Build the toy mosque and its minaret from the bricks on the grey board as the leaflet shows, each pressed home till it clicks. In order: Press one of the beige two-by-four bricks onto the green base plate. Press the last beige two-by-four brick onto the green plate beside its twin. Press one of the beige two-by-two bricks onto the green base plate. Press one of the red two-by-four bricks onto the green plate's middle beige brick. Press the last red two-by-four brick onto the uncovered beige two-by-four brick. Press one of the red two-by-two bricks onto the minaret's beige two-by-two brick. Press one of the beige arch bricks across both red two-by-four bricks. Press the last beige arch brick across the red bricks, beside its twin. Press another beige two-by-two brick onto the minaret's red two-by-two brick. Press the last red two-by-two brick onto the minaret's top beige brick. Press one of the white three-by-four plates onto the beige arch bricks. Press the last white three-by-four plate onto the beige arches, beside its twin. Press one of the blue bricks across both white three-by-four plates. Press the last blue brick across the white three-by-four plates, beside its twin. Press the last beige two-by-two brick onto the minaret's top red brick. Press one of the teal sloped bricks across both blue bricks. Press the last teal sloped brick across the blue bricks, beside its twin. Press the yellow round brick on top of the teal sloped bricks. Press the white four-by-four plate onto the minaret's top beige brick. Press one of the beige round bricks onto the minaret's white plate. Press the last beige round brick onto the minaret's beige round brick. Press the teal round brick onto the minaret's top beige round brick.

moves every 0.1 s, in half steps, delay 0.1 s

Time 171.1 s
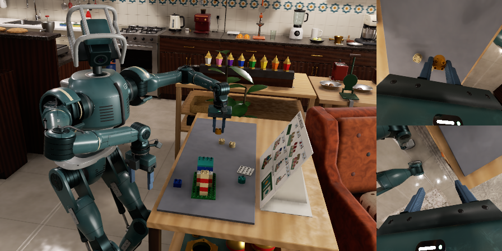C523 R462684537500600500585500447075e411616482 L544673642500600500401500512030e503621705

Re501500501 L473484399e547490434
L475484398e545486430
L475484398
L473486396499502501500
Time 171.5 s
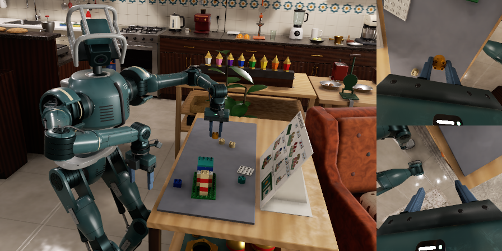C523 R462684537500600500585500447075e411616482 L538669621500600501401500512030e513619691

L473488396
L473490396
L473492399
L473492399
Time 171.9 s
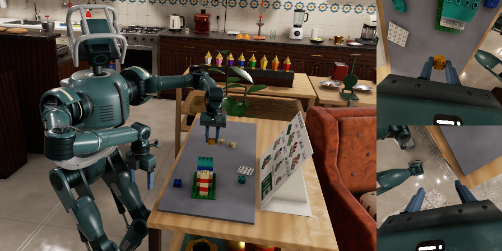C523 R462684537500600500585500447075e411616482 L532667598499600501401499513030e521618672

L475494401499502499500e510488406
L478496409
L481500426
L485504448
